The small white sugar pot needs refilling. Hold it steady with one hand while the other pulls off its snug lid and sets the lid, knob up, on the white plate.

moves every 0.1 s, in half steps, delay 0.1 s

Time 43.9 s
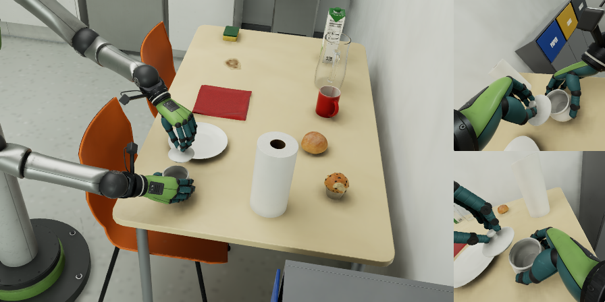C539 R475743510524556579596500471079t516501625i522593626m504596625r488591621l473593608e357701486 L480723529524595481429530563011t515467624i521438626m504443625r488446622l472444609e394691618

L526516603502478502500
L526524599502478504500
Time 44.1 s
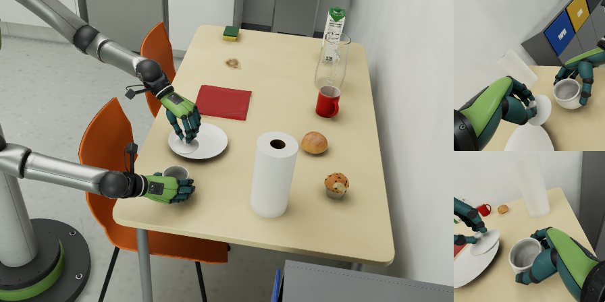C539 R475743510524556579596500471079t515501625i522593626m504596625r488591621l473593608e357701486 L482724540525595483423530557011t515467624i521438626m504443625r488446622l472444609e392692624

L526532597502478502500t503482493
L522542585502482502500
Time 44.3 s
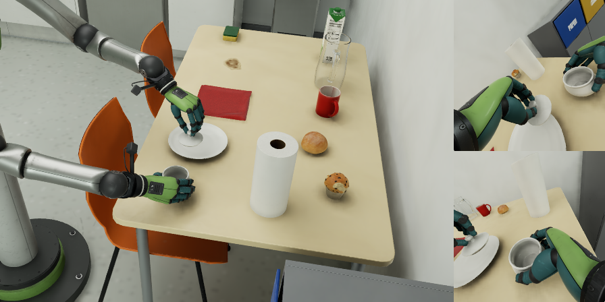C539 R475743510524556579596500471079t515501625i522593626m504596625r488591621l473593608e357701486 L485727551525596486418529550011t515467624i521438626m504443625r488446622l472444609e390693628

L518548572502486502500
L515550552500492500500
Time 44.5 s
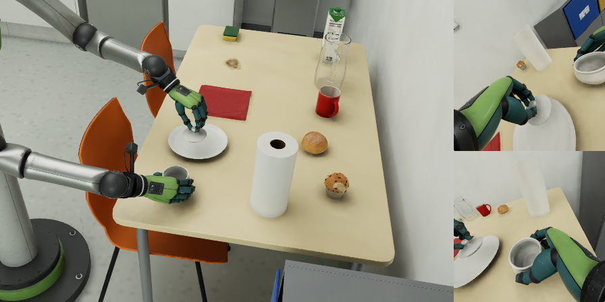C539 R475743510524556579596500471079t515501625i522593626m504596625r488591621l473593608e357701486 L488732560525596488415527545011t515466624i521438626m504443625r488446622l472444609e388694631

L509554538500496500500
L506546518
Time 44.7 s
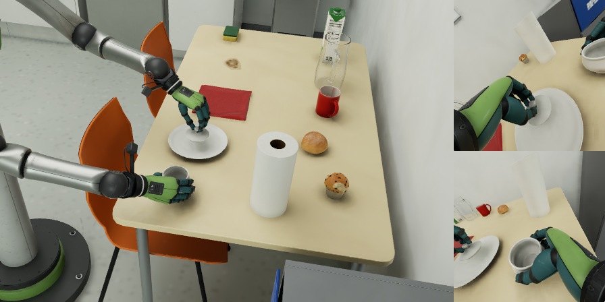C539 R475743510524556579596500471079t515501625i522593626m504596625r488591621l473593608e357701486 L489738566525596488414527543011t515466624i521438626m504443625r488446622l472444609e387695632

Rt498519500i498491500 L502536508
L500524502
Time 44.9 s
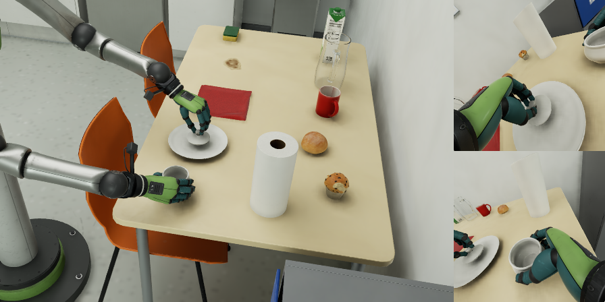C539 R475743510524556579596500471079t515501625i522593626m504596625r488591621l473593608e357701486 L490742568525596488414527543011t515466624i521438626m504443625r488446622l472444609e387695631

L500514500
hold
